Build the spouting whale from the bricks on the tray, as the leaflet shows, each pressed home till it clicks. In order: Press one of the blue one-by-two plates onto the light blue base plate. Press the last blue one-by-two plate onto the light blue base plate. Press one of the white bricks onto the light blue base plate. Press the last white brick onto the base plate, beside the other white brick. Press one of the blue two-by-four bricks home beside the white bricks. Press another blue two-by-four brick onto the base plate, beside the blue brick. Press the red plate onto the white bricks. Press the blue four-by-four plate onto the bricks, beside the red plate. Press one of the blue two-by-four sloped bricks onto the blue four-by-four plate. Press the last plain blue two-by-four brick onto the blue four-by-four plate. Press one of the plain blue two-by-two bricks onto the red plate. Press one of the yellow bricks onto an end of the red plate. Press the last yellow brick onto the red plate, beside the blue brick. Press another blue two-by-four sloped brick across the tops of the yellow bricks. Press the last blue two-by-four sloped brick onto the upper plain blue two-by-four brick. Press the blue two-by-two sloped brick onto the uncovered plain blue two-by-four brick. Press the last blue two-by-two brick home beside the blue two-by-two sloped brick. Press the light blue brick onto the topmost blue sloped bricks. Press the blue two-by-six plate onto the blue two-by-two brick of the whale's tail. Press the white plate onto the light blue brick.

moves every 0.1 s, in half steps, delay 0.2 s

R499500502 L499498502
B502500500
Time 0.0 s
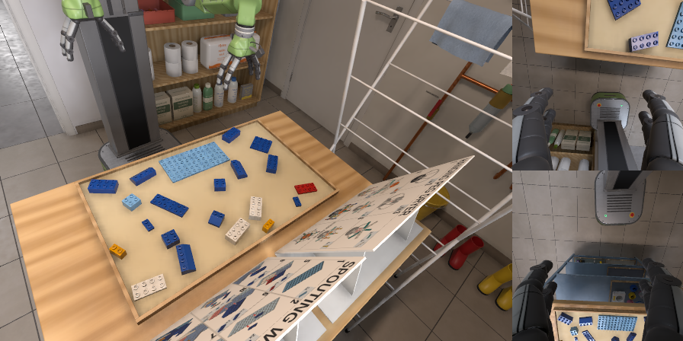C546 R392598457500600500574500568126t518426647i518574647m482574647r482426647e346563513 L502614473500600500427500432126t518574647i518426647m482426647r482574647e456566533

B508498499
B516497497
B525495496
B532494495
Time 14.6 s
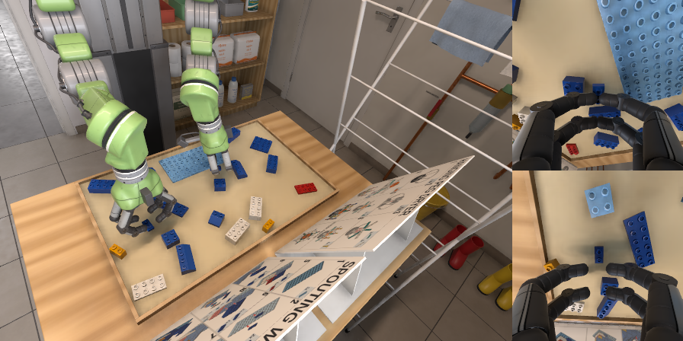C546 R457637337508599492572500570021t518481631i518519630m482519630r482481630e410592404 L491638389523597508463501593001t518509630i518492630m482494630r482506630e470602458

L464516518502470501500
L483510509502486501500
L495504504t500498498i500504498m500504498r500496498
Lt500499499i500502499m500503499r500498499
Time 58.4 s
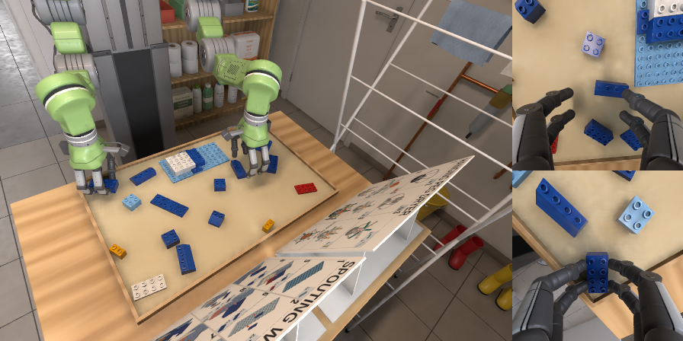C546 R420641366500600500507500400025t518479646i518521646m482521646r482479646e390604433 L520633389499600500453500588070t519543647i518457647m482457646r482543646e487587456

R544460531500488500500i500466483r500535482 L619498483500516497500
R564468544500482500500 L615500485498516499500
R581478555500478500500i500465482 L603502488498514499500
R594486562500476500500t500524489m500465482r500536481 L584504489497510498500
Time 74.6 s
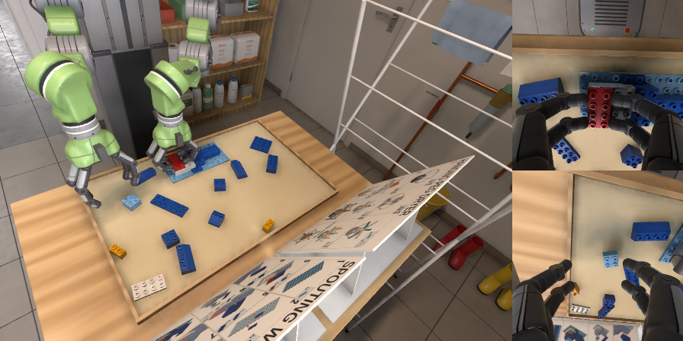C546 R434628352515598487565500576073t519455647i518545646m482545646r482455647e393589426 L462642390500600498579501562027t519524628i518481628m482481629r482523628e465598465

L501558506
L502554507
L503504492500500500500
hold
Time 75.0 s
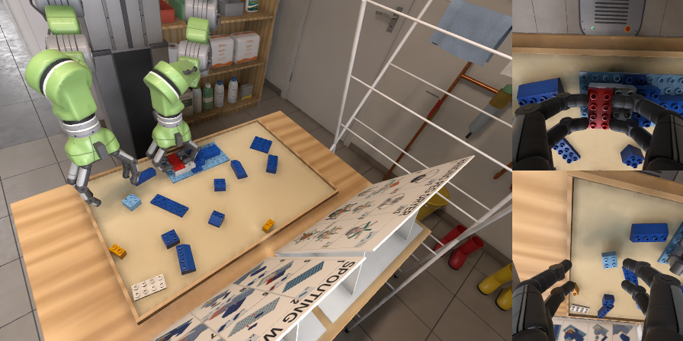C546 R434628353516598487565500576073t519455647i518545646m482545646r482455647e393589426 L462643390501600498579501562027t519524626i518481627m482481628r482524627e465598465

L502508494499500502500
hold
hold
L499506504
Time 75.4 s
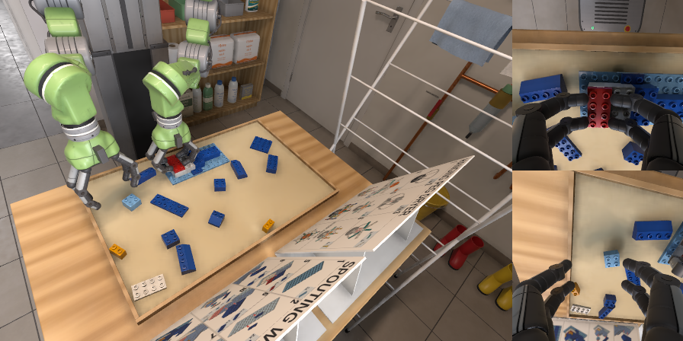C546 R434629351515598487565500576073t519455647i518545646m482545646r482455647e393590426 L462642388501600498579500562026t519523629i518481628m482481629r482522629e465598464

L500500503500500500500
hold
hold
hold
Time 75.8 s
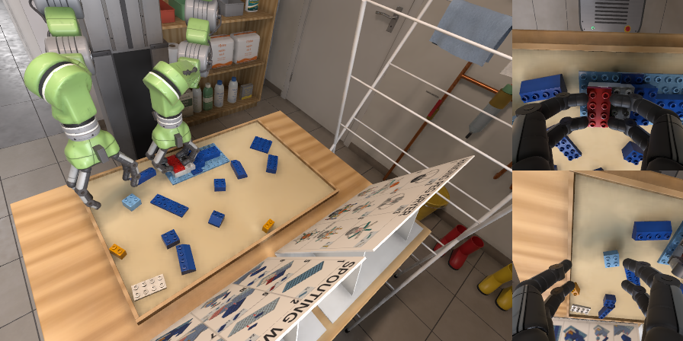C546 R434629352515598487565500576073t519455647i518545646m482545646r482455647e393589426 L462642388501600498579501562026t519522629i518480629m482480630r482522630e465598464

L500498503
R500500503
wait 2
R499500502500490500500 Li500511495m500511494r500487494
R499500502500474500500 Lt500498499i500505498m500505498r500494498
R497498498500452500500 L499502504t500501500i500499500m500499500r500501500
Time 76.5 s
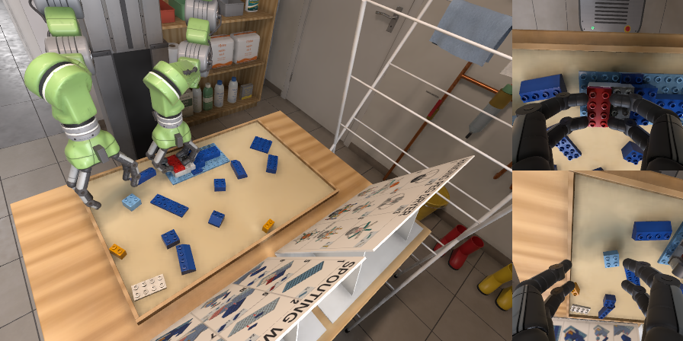C546 R434629352516598488562500578073t519455647i518545646m482545646r482455647e393589426 L462642388501600498579501562026t519522629i518480629m482480630r482522630e465598465

R495498496500432500500e506494479 L499500504
R495498494498414499500 L499476504t500502500i500498500m500498500r500502500
R493498492498400499500e509486462 L499448502t500503500i500497500m500497500r500503500e500488497
R493496492498394499500e513482457 L491456495502500501500t500506500i500493500m500492500r500507500
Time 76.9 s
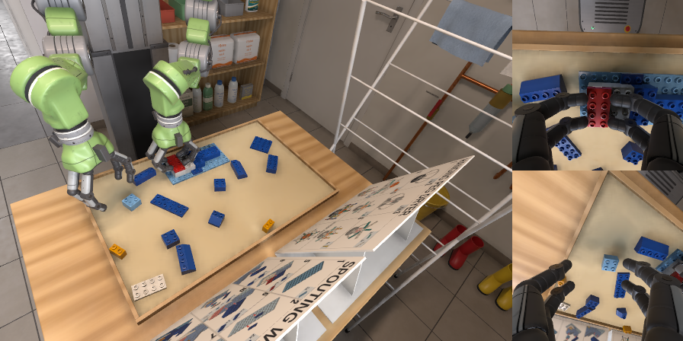C546 R433629351520598497519499598073t519455647i518545646m482545646r482455647e394587422 L462640389501600498579501562028t519523629i518480629m482479630r482523630e465597465

R496498492500394500500e514480455 L484480488506500502500t500510504i500487505m500487504r500512505e498490486
R495498491499394502500 L479494484t500511509i500486511m500485511r500512511
R495498494497394500500e515474461 L478500483t500515516i500486515m500485514r500513514
R496496495498394499500e517474465 L478500483i500491510r500509510
